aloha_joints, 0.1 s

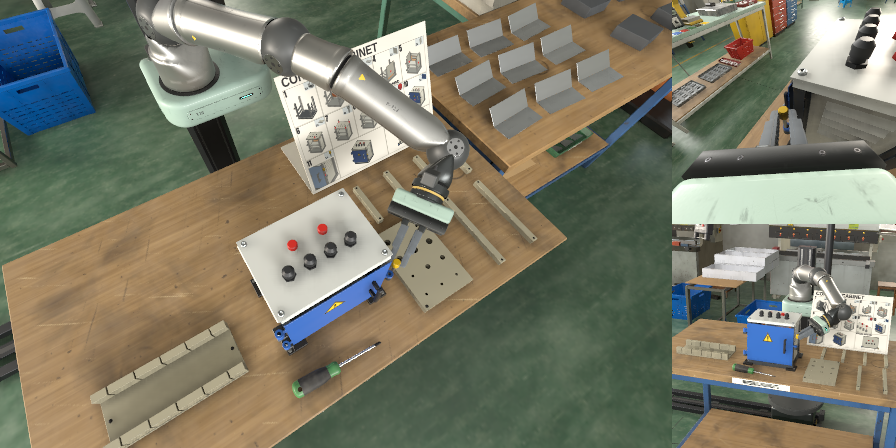R joints -24 74 9 35 -75 80 106, 796 157 170, 47 -76 -44, -85 -53 0, 13. Torso joints 593. Base. Camera 935 -76 750, -40 26 -88, 52 86 2
[-0.420, 1.296, 0.159, 0.612, -1.309, 1.394, 1.851, 0.12, 0.593, 0.000, 0.000, 0.000]

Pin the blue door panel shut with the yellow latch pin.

[-0.418, 1.293, 0.147, 0.638, -1.320, 1.385, 1.875, 0.00, 0.593, 0.000, 0.000, 0.000]
